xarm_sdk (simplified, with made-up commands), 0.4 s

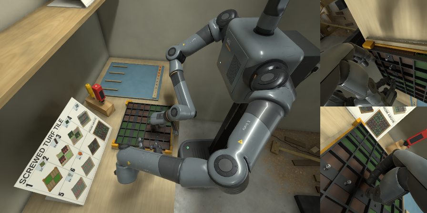R 444 65 946, 0 -23 -97, 98 -20 5, 1, tips 17 33 123, 24 56 125, 6 44 71, -13 41 63. L 486 196 997, -3 -97 -24, 76 -18 63, 94, tips 17 8 123, 29 -101 125, 6 -103 125, -13 -40 67. Base. Camera 448 561 1726, -3 -63 -77, -100 5 0
right.set_servo_cartesian([443.9, 64.8, 946.0, 177.0, 12.8, 77.6])
right.set_gripper_position(5)
right.move_thumb(16.8, 33.1, 123.3)
right.move_index(24.3, 56.3, 124.9)
right.move_middle(5.6, 43.9, 71.4)
right.move_ring(-13.2, 40.5, 63.3)
left.set_servo_cartesian([486.3, 196.5, 996.7, 110.6, 48.0, 13.8])
left.set_gripper_position(829)
left.move_thumb(17.3, 8.2, 122.8)
left.move_index(28.6, -101.4, 124.6)
left.move_middle(5.6, -102.5, 124.6)
left.move_ring(-13.1, -40.3, 66.8)
base.move(0.0, 0.0, 0.0)

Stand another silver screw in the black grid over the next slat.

right.set_servo_cartesian([442.0, -35.3, 950.6, 175.7, 14.0, 76.9])
right.set_gripper_position(68)
right.move_thumb(17.1, 29.6, 123.3)
right.move_index(25.2, 62.7, 125.0)
right.move_middle(5.6, 43.9, 74.4)
right.move_ring(-13.2, 40.5, 66.3)
left.set_servo_cartesian([486.4, 195.0, 997.0, 110.7, 48.0, 13.9])
left.set_gripper_position(832)
left.move_thumb(17.2, 8.1, 122.8)
left.move_index(28.7, -101.4, 124.5)
left.move_middle(5.6, -103.0, 124.6)
left.move_ring(-13.2, -40.5, 66.9)
